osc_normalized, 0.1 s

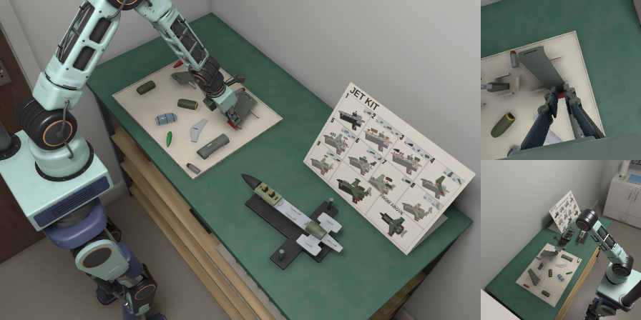R 556 -35 63, 34 1 -94, 4 -100 0, 15. Base. Camera -73 -856 1203, 38 47 -80, 78 -62 0

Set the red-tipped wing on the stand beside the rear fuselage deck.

[-0.044, -0.099, 0.084, -0.002, 0.000, 0.006, 0.81, 0.000, 0.000, 0.000]
